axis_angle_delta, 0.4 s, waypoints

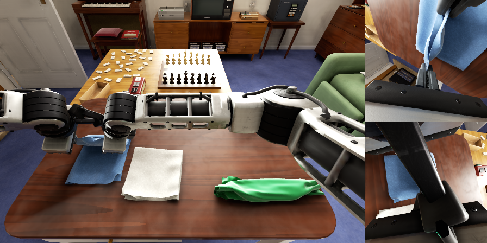R 423 207 893, 34 46 -82, 92 3 40, 3. L 422 323 893, 36 35 -86, -92 -2 -39, 3. Base. Head 0 46. Camera 121 0 1277, 70 0 -72, 0 -100 0

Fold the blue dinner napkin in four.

right position: -3.1 0.0 -2.4; rotation: -0.10 -0.99 0.02 1.5; gripper: 0.4
left position: -3.3 0.0 -2.4; rotation: 0.03 -1.00 0.09 1.7; gripper: 0.4
base: 0.0 0.0 0.0
